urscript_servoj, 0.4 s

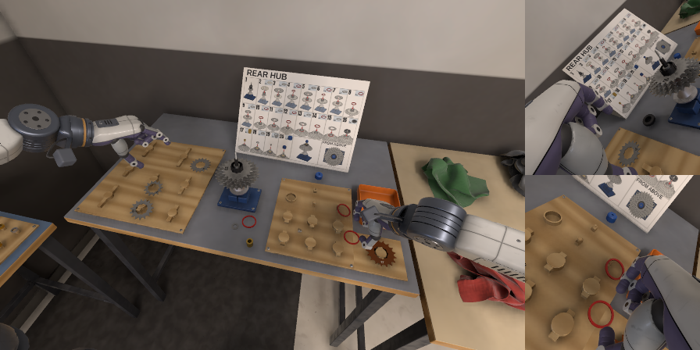R joints 67 55 -89 118 42 -53 70, 508 -143 56, -6 20 -98, 98 18 -2, 28, tips 16 17 106, 16 77 107, 6 43 74, -10 40 66, -22 39 60. L joints 43 90 -52 102 136 -33 -57, 527 398 197, 31 -26 -91, -71 58 -40, 49, tips 15 -3 124, 15 -91 126, 7 -43 74, -10 -40 66, -21 -39 60. Torso joints 708. Base. Head 13 45. Camera 129 18 596, 68 16 -71, 23 -97 0
servoj([1.1763, 0.9575, -1.5467, 2.0581, 0.7398, -0.9335, 1.2159]) # right
rq_move(182) # right
set_thumb([0.016, 0.017, 0.106]) # right
set_index([0.016, 0.077, 0.107]) # right
set_middle([0.006, 0.043, 0.074]) # right
set_ring([-0.010, 0.040, 0.066]) # right
set_little([-0.022, 0.039, 0.060]) # right
servoj([0.7501, 1.5757, -0.8997, 1.7758, 2.3797, -0.5839, -0.9979]) # left
rq_move(125) # left
set_thumb([0.015, -0.003, 0.124]) # left
set_index([0.015, -0.091, 0.126]) # left
set_middle([0.007, -0.043, 0.074]) # left
set_ring([-0.010, -0.040, 0.066]) # left
set_little([-0.021, -0.039, 0.060]) # left
set_torso([0.708])
set_base([0.000, 0.000, 0.0000])
set_head([0.2288, 0.7921])

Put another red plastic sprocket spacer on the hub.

servoj([1.1424, 0.9293, -1.5553, 1.9981, 0.7189, -0.8987, 1.2063]) # right
set_thumb([0.016, 0.017, 0.107]) # right
set_index([0.016, 0.076, 0.107]) # right
set_little([-0.021, 0.040, 0.059]) # right
servoj([0.7510, 1.5727, -0.8990, 1.7743, 2.3749, -0.5854, -0.9940]) # left
set_ring([-0.010, -0.040, 0.065]) # left
set_base([0.000, 0.000, 0.0002])
